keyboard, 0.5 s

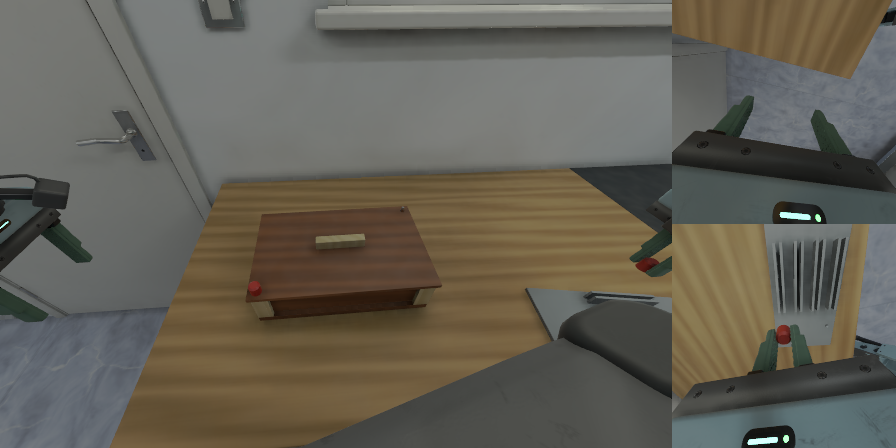R 533 340 245, 0 100 0, 9 0 -100, 19. L -383 293 180, 0 100 -1, 8 -1 -100, 81. Base. Head -18 45. Camera 486, 0 71 71, 100 0 0

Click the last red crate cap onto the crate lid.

R> a90 r3 w45 x19
